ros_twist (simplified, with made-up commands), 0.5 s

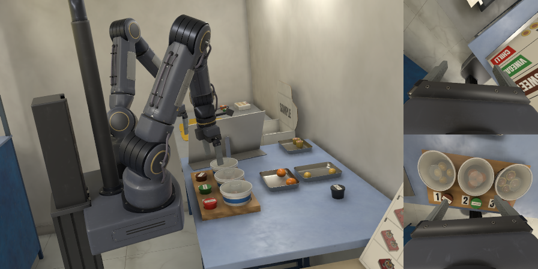R 334 10 991, 9 1 -100, -1 -100 -1, 110. L 315 422 991, 0 -1 -100, 57 -82 1, 110. Base. Camera -103 -1219 1472, 30 91 -29, 93 -34 -11

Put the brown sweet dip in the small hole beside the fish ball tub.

right_twist: {linear: {x: 0.028, y: -0.109, z: 0.075}, angular: {x: 0.00, y: 0.13, z: 0.00}}
right_gripper: {position: 0.110}
left_twist: {linear: {x: 0.000, y: -0.001, z: 0.000}, angular: {x: 0.00, y: 0.00, z: 0.00}}
left_gripper: {position: 0.110}
cmd_vel: {linear: {x: 0.000, y: 0.000}, angular: {z: 0.000}}
